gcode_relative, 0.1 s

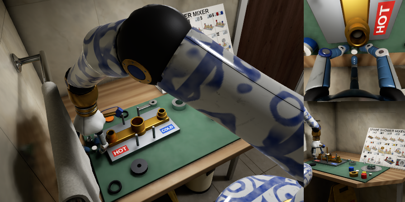R 564 279 29, 0 10 -100, -82 57 5, 30, tips 0 -23 146, 20 11 147, -20 11 147. Camera 76 300 566, 69 -34 -64, -48 -87 -6

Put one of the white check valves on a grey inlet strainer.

G91 G1 X0.1 Y0.1 Z-0.5 A0.0 B0.0 C0.0 S29.5
